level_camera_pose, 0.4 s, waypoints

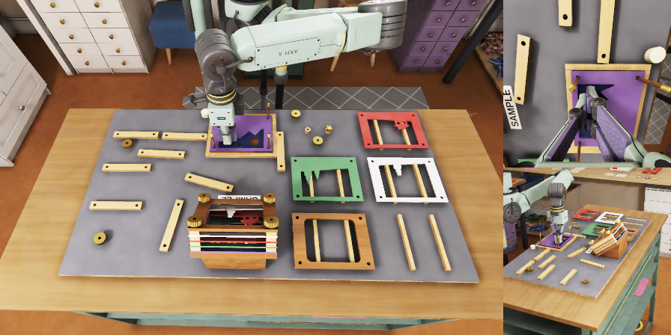R -72 601 463, 0 100 -1, 2 1 100, 0. Base. Camera 1508, -2 85 53, 100 2 0
R482650366500600499502501600000 B500500500

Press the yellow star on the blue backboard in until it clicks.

R483647366500600500502500600000
